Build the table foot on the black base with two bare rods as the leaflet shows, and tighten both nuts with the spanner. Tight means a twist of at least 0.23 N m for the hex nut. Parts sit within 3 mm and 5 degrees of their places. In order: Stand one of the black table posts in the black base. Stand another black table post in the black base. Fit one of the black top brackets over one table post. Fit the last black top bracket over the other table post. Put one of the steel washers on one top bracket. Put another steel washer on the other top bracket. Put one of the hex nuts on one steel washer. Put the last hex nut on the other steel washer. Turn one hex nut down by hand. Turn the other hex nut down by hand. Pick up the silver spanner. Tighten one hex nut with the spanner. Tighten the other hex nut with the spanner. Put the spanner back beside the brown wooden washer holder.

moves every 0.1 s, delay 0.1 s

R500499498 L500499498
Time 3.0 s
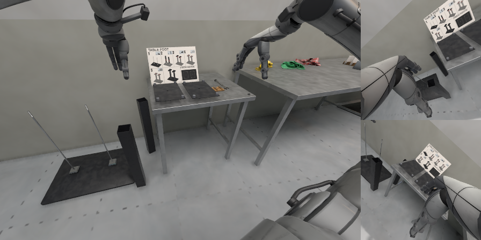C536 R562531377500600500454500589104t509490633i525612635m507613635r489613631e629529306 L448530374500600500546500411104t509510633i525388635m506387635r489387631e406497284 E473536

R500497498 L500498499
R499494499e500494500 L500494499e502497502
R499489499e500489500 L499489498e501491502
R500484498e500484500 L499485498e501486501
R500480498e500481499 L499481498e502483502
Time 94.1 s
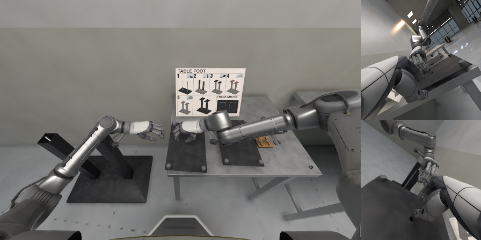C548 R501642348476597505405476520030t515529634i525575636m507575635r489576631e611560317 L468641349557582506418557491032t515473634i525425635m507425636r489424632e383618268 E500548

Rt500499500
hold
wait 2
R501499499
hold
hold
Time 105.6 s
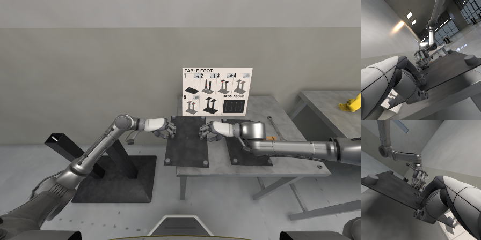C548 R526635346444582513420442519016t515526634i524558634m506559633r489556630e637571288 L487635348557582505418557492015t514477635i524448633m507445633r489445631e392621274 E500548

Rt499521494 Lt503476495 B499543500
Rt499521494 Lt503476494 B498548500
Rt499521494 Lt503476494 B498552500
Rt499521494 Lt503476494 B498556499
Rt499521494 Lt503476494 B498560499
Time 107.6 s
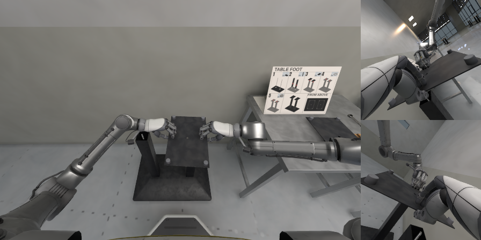C548 R527635346444582513420442519017t514526634i524558634m506559633r489555631e640571288 L487635348557582505418557492015t514477635i524448633m507445633r489445631e395621274 E500548

Rt499522494 Lt503476494 B498563500
Rt499522494 Lt503476494 B498559500
Rt499522494 Lt503476494 B498556500
Rt499522494 Lt503476494 B498551500
Rt499522494 Lt503476494 B498547500
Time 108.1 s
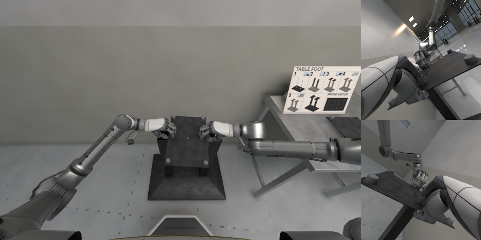C548 R527635346444582513420443519017t514526634i524558634m506559633r489555631e639571288 L487635348557582505418557492015t514477634i524448633m507445633r489445631e394621274 E500548

Rt499522494 Lt503476494 B499542500
Rt499522494 Lt503476494 B499538500
Rt499522494 Lt503476494 B499533500
Rt499522494 Lt503476494 B499528499
Rt499522494 Lt503476494 B499522499
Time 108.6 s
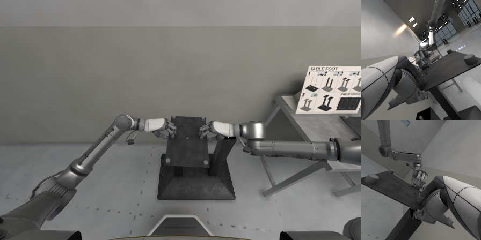C548 R527635346444582513420443519017t514526634i524558634m506559633r489555630e638571288 L487635348557582505419557492015t514477634i524448633m507445633r489445631e393621274 E500548

Rt499522494 Lt503476494 B499517500
Rt499522494 Lt503476494i499503498 B500511500
Rt499522494 Lt503476494 B500505500
Rt499522494m500498499 Lt503476495
Rt499522494r500501500 Lt503477494
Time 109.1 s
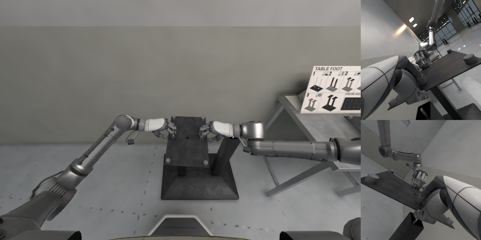C548 R527635346444582513420443519017t515526634i524558634m506559633r489555630e636571288 L487635348557582505418557492015t514477634i523448632m507445633r489445631e392621274 E500548

Rt499522494 Lt503476494
Rt499522494 Lt503476494
Rt499522494r500499500 Lt503476494
Rt499522494r500499500 Lt503476494
Rt499522494 Lt503477494
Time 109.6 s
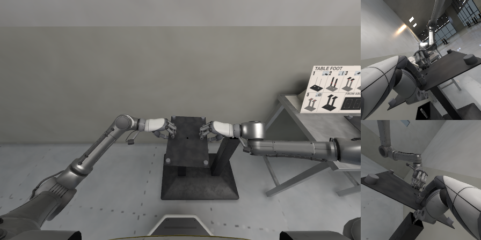C548 R527635346444582513420442519016t515526634i524558634m506559633r489555631e636571288 L487635348557582505418557492014t514477634i523448632m507445633r489445631e391621274 E500548

Rt499522494 Lt503477494
Rt499522494 Lt503477494
Rt498522494 Lt503476494i500503499
R495499505500499500500t498522494 L500499504t503476494
R492506516500498500500t498522494 L498506513500499500500t503476494
R490513529500498500500t498522494r500501500 L496513524500498501500t503477495i499503499
R488519538500497500500t498522494 L495518533500497501500t503477495
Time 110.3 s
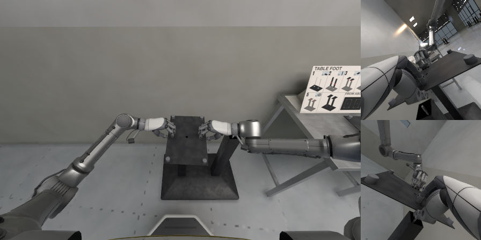C548 R525638351443581512420442518016t515526634i524558634m507559633r489555631e633572291 L486638353557582505418557491014t514477634i524448632m507445633r489445631e392621276 E500548

R488521542501497500500t498522494 L494520537501497501500t503476495
R487521542501497500500t498522494r500499500 L493521537501497501500t503476494
R489520535500497500500t498522494r500499500 L495520530500497501500t503476494
R491519525t498522494 L497519521501497501500t503476494
R493516514501499499500t498522494 L500516512t503477495
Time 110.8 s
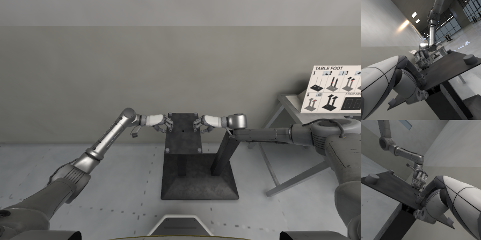C548 R521652371442581508420441513016t515526634i524558634m506559633r489555631e616579306 L482652371556583508418556487014t514477634i523448632m507445633r489445631e400619284 E500548

R494511506t498522494 L501512504t503477495
R496507501t498522494 L502508500t503476495
R496506499t498522494r500501500 L503506499t503476494
R496505499500500500500t498522494 L503505499t503476494
R496505500t498522494 L503505499t503477494
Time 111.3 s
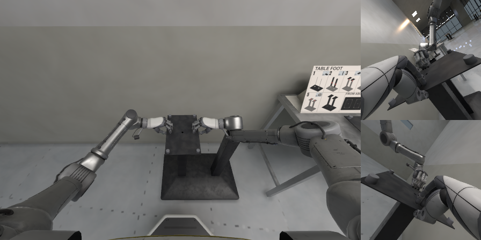C548 R520660374442581508420441513016t515526634i524558634m506559633r489556631e609584309 L481660373555583509418556486014t514477635i523448633m507445633r489445631e404620286 E500548

R496505499t498522494r500499500 L503505499t503477494
R496505499t498522494 L503505499t503477494
R496505499t498522494 L503505499t503477494
R497505499t498522494 L503505499t503477495
R497502499t498522494r500501500 L503502498
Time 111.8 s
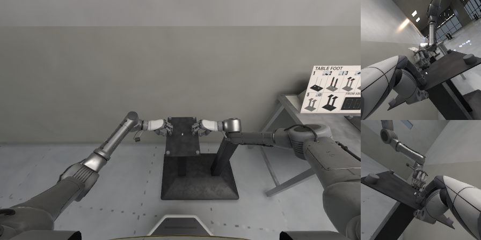C548 R520666374442581508420441513016t515526634i524558634m506559633r489555631e605588309 L481665373555583509418556486014t514477635i523448633m507445633r489445631e406621287 E500548

Rt498522494 L503499498
R496498499t498522494r500499500
Rt498521494
Rt498520495r500499500 Lt503479495
Rt499510498m500499500 Lt501490498i500502499
Rt500501500i500501500m500501500r500501500 Lt500501500i500499500
Rt500499500 Lm500499500r500499500
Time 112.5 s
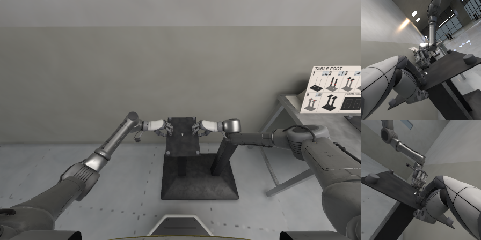C548 R520666374442581508420441512017t514526634i525559634m507559633r489555631e605589310 L481666374556583509419556486015t514477635i524448632m507445633r489445631e407621287 E500548

Ri500502500m500502500r500502500
Rt500501499r500502500 Lt500499499i500498500m500498500r500498500
Rt500500499i500502500m500502500r500502500 Lt500500499i500497500m500498500r500498500
Rt500498500i500506501m500506501r500506500 Lt500502499i500492501m500493500r500494500
Rt500497500i500512501m500512502r500509500 Li501484503m500485502r500488500
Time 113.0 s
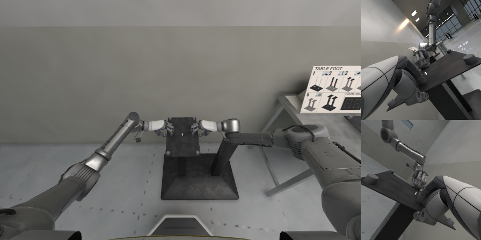C548 R520666374442581508420441512023t514522634i525561634m507562633r489558631e604589310 L481666374555583509418556487021t514480634i523445632m507442633r489443631e407621287 E500548

Rt500498500i500512501m500511502r500509500 Li501483502m500485502r500484500
Rt500501500m500508501r500511500 Lt500498500i501488501m500490502r500487501
Ri500504500r500510501 Lt500497500m500495501
Rt500503501m500502501 Li500498501r500497500
Rt500502500 Lt500497500
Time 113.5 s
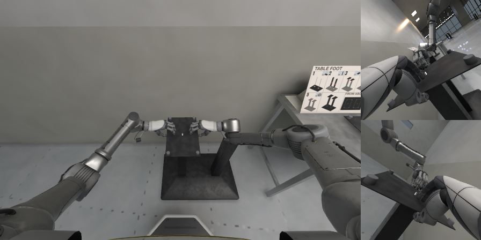C548 R520666374442581508420441512038t514521634i525575635m507575635r489575631e604589310 L481666374555583509418556487039t514480634i525426635m507425635r488425632e407621287 E500548

Rt500502500 Li500499500
R504499498 L496498499t500497500
R509499497t500502500 L490498498
R512496497 L487495497
R512490497 L488491497
R509478498t500502500 L492480498
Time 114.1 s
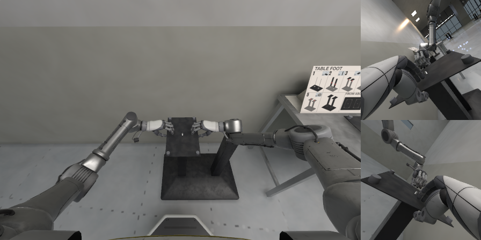C548 R523666374442581508420441512036t514523634i525575635m507576636r489576632e606588309 L478665373555583509418556487037t514478634i525425635m507425635r488424631e405621286 E500548

R504465498 L496466498t500499500
R503458492t500502500e522470498 L500458501t500498500
R504457481500501500500e528469491 L507457505500501499500t500497500
R505459472500501499500 L512460509500502499500
R506460468500501499500 L515462510500502499500
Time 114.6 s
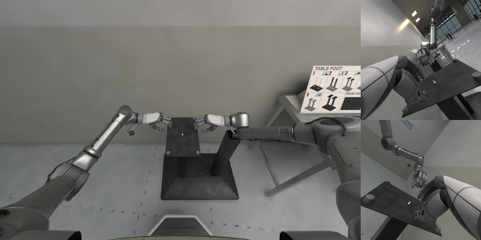C548 R526648370443581509420442513033t514526634i525575635m507576636r489576632e619575306 L477648374555583509418556487035t514476634i525425635m507425635r488424631e399617287 E500548

R506465469500501500500 L513467510500502499500
R504471473501501500500 L511472508
R502481481 L507481505500501499500
hold
L500498500
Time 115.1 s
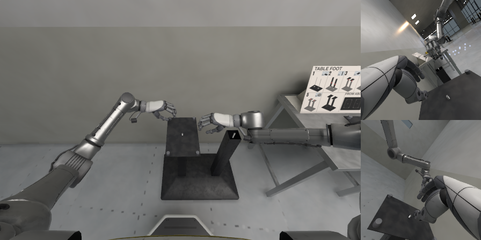C548 R529632356444582512419443514033t515526634i525575635m507576636r489576632e632565296 L483632379556582507418557489034t514474634i525425635m507425635r488424631e401612296 E500548

hold
R500499499
B500499500
B500496500
B500491500
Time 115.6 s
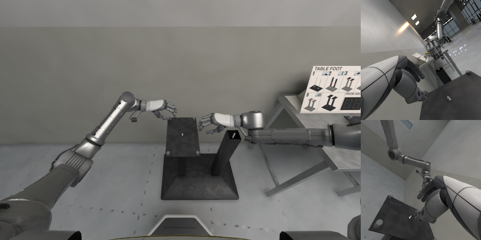C548 R529632355444582511419443514033t515526634i525575635m507576636r489576632e633564295 L484632379557582507419557490034t514474634i525425635m507425635r488424631e401612296 E500548

B500487500
B500483500
B499478500
B499474500
B500470500
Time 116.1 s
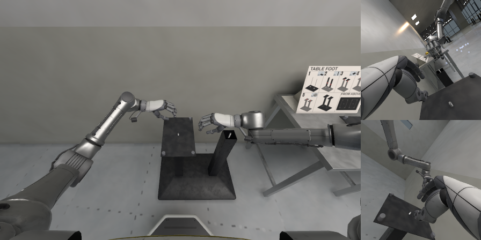C548 R529632355444582511419443514033t515526634i525575635m507576636r489576632e633564295 L484632379557582507419557489034t514474634i525425635m507425635r488424631e402612296 E500548

R500499499 B500466500
B499462501
B499459500
B499455500
B499452500
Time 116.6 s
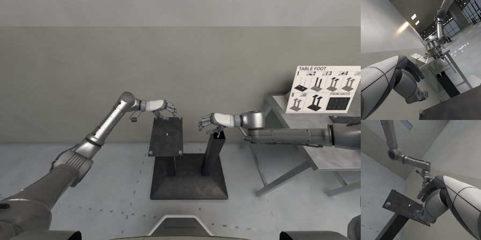C548 R529632355444582511419443514033t515526634i525575635m507576636r489576632e633564295 L484632379557582507419557489034t514474634i525425635m507425635r488424631e401612296 E500548

B499448500
B499445500
B499442500
B499439500
B499437500
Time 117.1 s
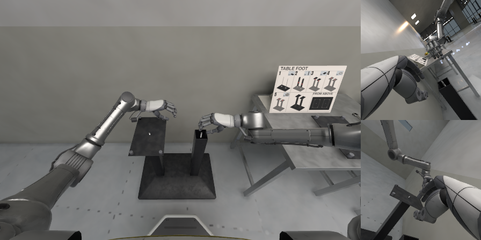C548 R529632356444582511419443514033t515526634i525575635m507576636r489576632e633564295 L484632379557582507419557489034t514474634i525425635m507425635r488424631e401612296 E500548

B499434500
B499432500
B499430501
B499429500
B499427500
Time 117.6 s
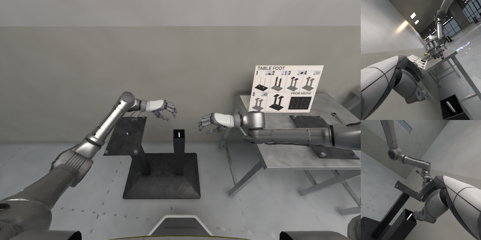C548 R529632356444582511419443514033t515526634i525575635m507576636r489576632e632564296 L483632379557582507419557489034t514474634i525425635m507425635r488424631e401612296 E500548

B499427500
B498426500
B498425500
B499424501
B499425500
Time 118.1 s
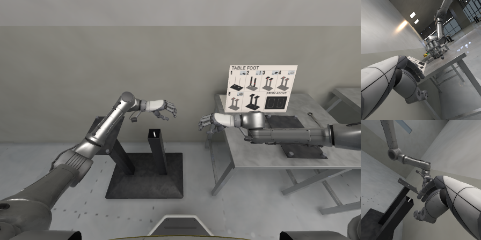C548 R529632355444582511419443514033t515526634i525575635m507576636r489576632e633564295 L484632379557582507419557489034t514474634i525425635m507425635r488424631e401612296 E500548

B499425500
B499425500
B498425500
B498426500
B499427501
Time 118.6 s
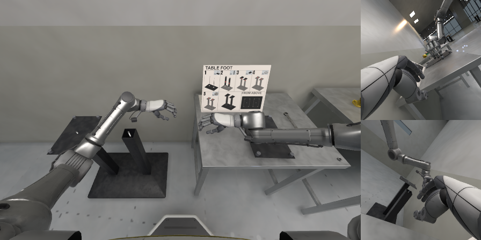C548 R529632355444582511419443514033t515526634i525575635m507576636r489576632e632564295 L483632379557582507419557489034t514474634i525425635m507425635r488424631e401612296 E500548

B499429501
B499430500
B499432500
B499434500
B499436500
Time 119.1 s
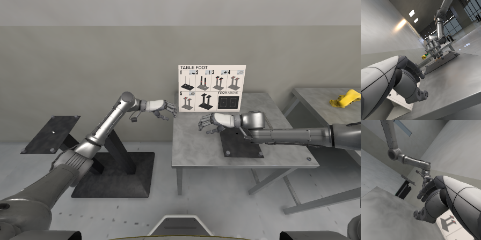C548 R529632356444582511419443514033t515526634i525575635m507576636r489576632e632564295 L483632379557582507419557489034t514474634i525425635m507425635r488424631e401612296 E500548

B499438500
B499442500
B499445500
B499448500
B499451500
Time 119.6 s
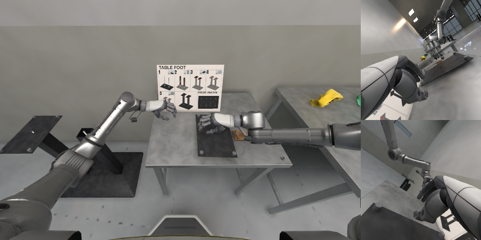C548 R529632356444582511419443514033t515526634i525575635m507576636r489576632e632564296 L483632379557582507419557489034t514474634i525425635m507425635r488424631e401612296 E500548

B499454500
B499458500
B499462500
B499466500
B500469500
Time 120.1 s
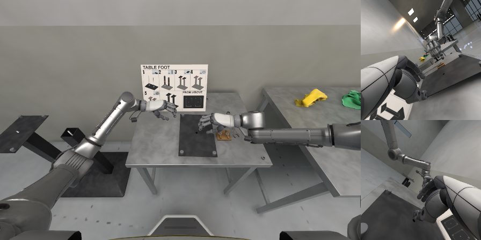C548 R529632356444582511419443514033t515526634i525575635m507576636r489576632e632564296 L483632379557582507419557489034t514474634i525425635m507425635r488424631e400612296 E500548

B500473500
B500478501
B500482500
B500487500
B499491500
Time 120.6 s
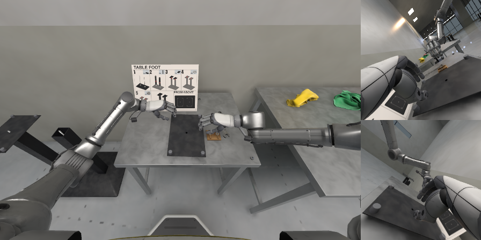C548 R529632356444582511419443514033t515526634i525575635m507576636r489576632e632564296 L483632379557582507419557489034t514474634i525425635m507425635r488424631e400612296 E500548

B499495500
hold
hold
hold
R497509498m500499500r500499500 L496509498t500499500r500501500
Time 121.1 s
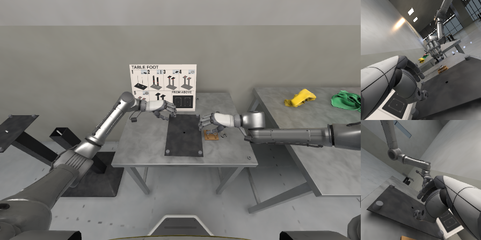C548 R529632356444582511419443514033t515526634i525575635m507576636r489576632e632564296 L483632379557582507419557489034t514474634i525425635m507425635r488424631e401612296 E500548

R495518497 L492518497t500494499i500503500m500502500
R494521497 L490520498t500499500i501500500m500501500
R494518497499501500500 L491517498t500494499i500503499m500502499
R496511498 L495511498t500502500i500499500m500499500
Lt500503501
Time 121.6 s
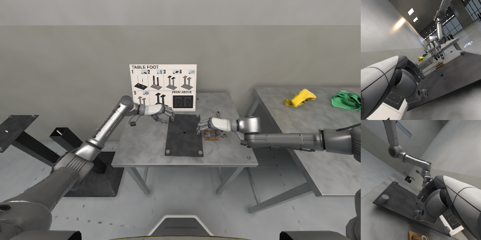C548 R527640355444582510419443515033t514526634i525575635m507575636r489575632e630571296 L480640379557582507419557489029t515471634i525426635m507426635r488425631e401614293 E500548

hold
hold
R500509499 L499509499
R500519499 L499520499
R499521499 L499521499
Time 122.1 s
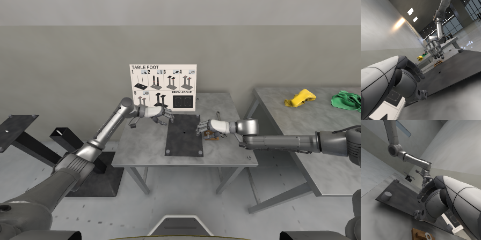C548 R527644355444582510419443516033t514526634i525575635m507575636r489575632e630573296 L480644379557582507419557490033t515474634i525425635m507425635r488425631e402615293 E500548

R498516499 L500516499
R496511499 L503510498
R493505500501500500500 L507505498
R490501500 L509502499
R489500499 L510501499
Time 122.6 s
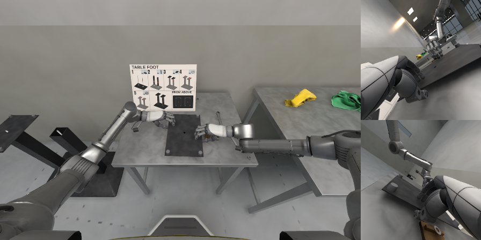C548 R525651355444582511420443515032t515527634i525575635m507575636r489575632e627579296 L482651379557582507419557490031t515473634i525425635m507425635r488425631e405617293 E500548

R493500499 L507500499
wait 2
Rt500499500i500498500m500498500r500498500 Lt500501500i500501500m500501500r500501500
Ri500495500m500494500r500494500 Li500504500m500505500r500504500
Lr500504500
Ri500495500m500494500r500494500 Li500504500m500505500r500504500
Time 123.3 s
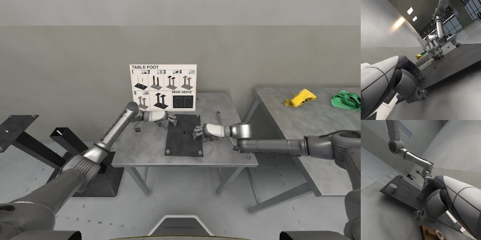C548 R522651355444582511419443515029t515526634i525572635m507571636r489571632e625580297 L484651379556582507418557490029t515473634i525428635m507428635r489427631e407617293 E500548

Ri500495500m500494500r500494500 Li500504500m500505500r500504500
Ri500495500m500494500r500494500 Li500504500m500505500r500504500
Ri500495500m500494500r500494500 Li500504500m500505500r500504500
Ri500495500m500499499r500494500 Li500504500m499500500r500504500
Ri500495500r500494500 Li500504500r500504500
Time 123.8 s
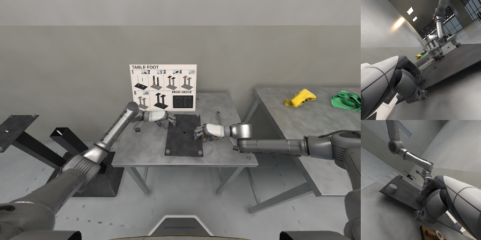C548 R522651355444582511420442515023t514525634i525564636m507564636r489562632e625580297 L484651379557582507419557490023t515473634i525434635m507434636r489434631e407617294 E500548

Ri500495500r500494500 Li500504500m500499500r500505500
Rt500501500i500498500r500498500 Li500504500r500505500
R499501499t501508499i499496498m500498500 Lt500496500i500501500m501501500r500503500
Rt501516497i499493497m500496499r500500499 Lt501489498i499505498m500503499
Rt502521495i498490496m500495498 Lt502482495i498508496m500505498
Rt502520495r500499499 Lt502481495i498510496
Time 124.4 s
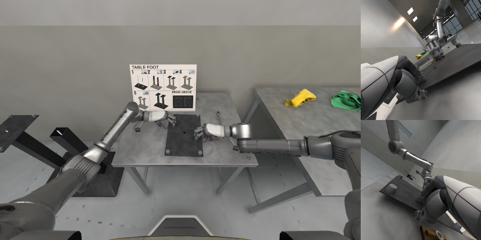C548 R522651355443582511420442515020t514525634i525561635m507563635r489558632e625580297 L484651379557582507419557490021t515473634i525436636m507434635r489440631e407617293 E500548

Rt502520495r500498499 Lt501482495
Rt502519495i499490496 Lt501482495
Rt501519495 Lt501482495
Rt501519495 Lt501482496
Rt501519495 Lt501482496
R498498499t501519495 L501497499t501482495
R498494499t501519495 L501493499t501482495
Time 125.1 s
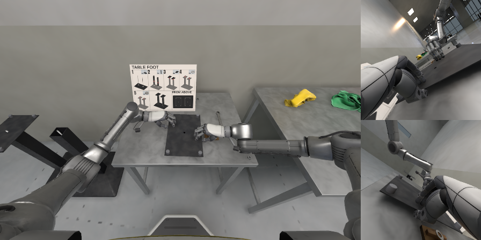C548 R523651355443581511420442515019t515526634i525561635m507563634r489557631e626581297 L484651379558581507419558490019t515471634i524437635m507435635r489440631e407617293 E500548

R498489499t501519495 L501488499t501482495i499508497
R498482499t501520495i499493497m500499500 L502482498t501481495m500501500
R498473499t501520495i499495498 L502472498t501481495i500505498
R497467499t502520495 L502466498t501481495
R497467499t502520495 L502467498t501481495
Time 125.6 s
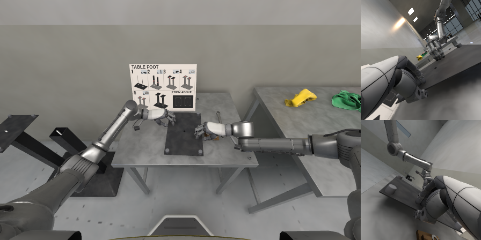C548 R522645354443582511420442516017t514525634i524558634m507560634r489555630e627577296 L484645378557582507419558489018t515473634i524440634m507437634r489440631e405616292 E500548

R497472499t502520495 L502472498t501480495
R497481500t502520495 L502482498t501480495i499503499
Rt502521495 Lt501480494
Rt501521495 Lt501480494
Rt501521495 L502495498t501480494
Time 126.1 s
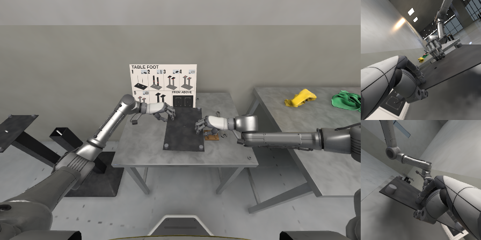C548 R522635354443582511420442516017t514525634i524558634m507560634r489555630e630570296 L484636378557582507419558489018t515473634i524441634m507437634r489440631e402614294 E500548

Rt501521495 Lt501480494
Rt501521495i500496499 Lt501480494m500499500 B500503500
Rt501521495 Lt501480494 B500508500
Rt501521495m500501501 Lt501480494 B500514500
Rt501521495i499497499 Lt501480495m500502500 B501520500
Rt501521495 Lt500480495m500502499 B501526500
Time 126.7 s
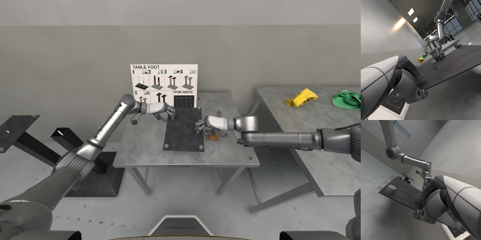C548 R522636354443581511420442516017t514525634i525557634m507560634r489555630e629571296 L483635378557582507419558490018t515473634i524441634m507437634r489440631e401614294 E500548

Rt501521495 Lt500480495i500502500 B501532500
Rt501521495 Lt500479495 B501537501
Rt501521495 Lt500479495 B501542501
Rt501521495 Lt500479494 B501547500
Rt501521495 Lt500479494 B502552500
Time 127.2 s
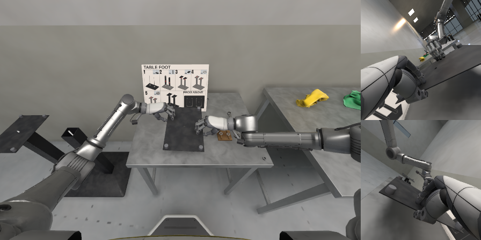C548 R522636354443581511420442516018t514525634i524557634m507561634r489555630e629571296 L483635378557582507419558490018t515474634i524441634m507438633r489440631e402614294 E500548

Rt501521495i500498499 Lt500479494 B502556501
Rt501521495 Lt500479494 B501560501
Rt501521494 Lt500479494 B501563500
Rt501521494 Lt500479494i500501499 B502566500
Rt501521494 Lt500479494 B502568501
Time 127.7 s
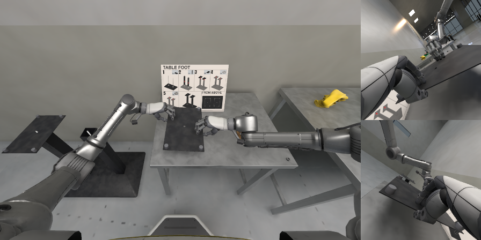C548 R522636354443582511420442516018t514525634i524557634m507561634r489555630e629571296 L483635378557582507419558490017t515473634i524441634m507438633r489440631e402614294 E500548

Rt501521494m500499499 Lt500479494 B502570501
Rt501521494 Lt500480494i500501500 B502572500
Rt501521495m499499500 Lt500480494 B502573500
Rt501521495m499498500 Lt500480494 B502574501
Rt501521495i500498500 Lt500480494 B502575501
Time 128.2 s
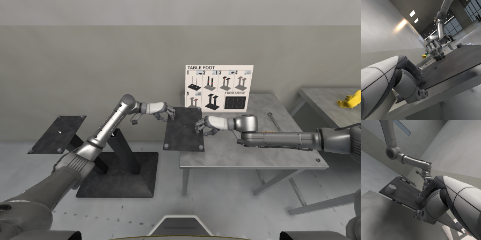C548 R522636354443581511420442516017t514525634i524557634m507560634r489555630e630571296 L484636378557582507419558490017t515473634i524441634m507438633r489440631e402614294 E500548

Rt501522495i500499500m500498499 Lt500480494 B502573501
Rt501522495 Lt499480494 B502572500
Rt501522494 Lt499480494 B502572500
Rt501522494 Lt499479494 B502570501
Rt501522494 Lt499479494 B502567501
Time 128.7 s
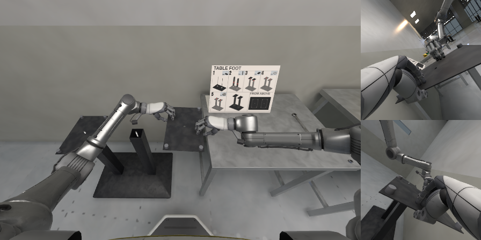C548 R522636354443581511420442516017t514525634i525557634m506560634r489555630e630571296 L484636378557582507419558490017t515473634i524441634m507438633r489440631e402614294 E500548

Rt501522494 Lt499479494 B502564500
Rt501521494 Lt499479494 B502560500
Rt501521494 Lt499479494 B501557501
Rt501521494 Lt499479494 B501554501
Rt501521494 Lt499479494i500500501 B502549500
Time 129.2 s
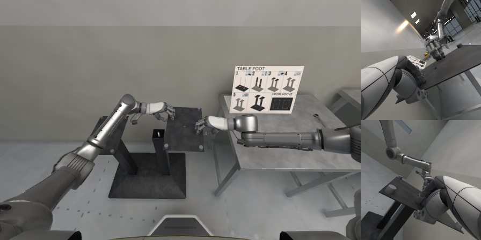C548 R522636354443581511420442516017t514525634i525557634m506560634r489555630e630571296 L484636378557582507419558490017t515473634i524441634m507438633r489440631e402614294 E500548

Rt501521494 Lt499479494 B502545500
Rt501522495 Lt499479494 B501539500
Rt501522495 Lt499479494 B501534500
Rt501522494 Lt499479494i500500499 B501528500
Rt501522494 Lt499479494 B500523500
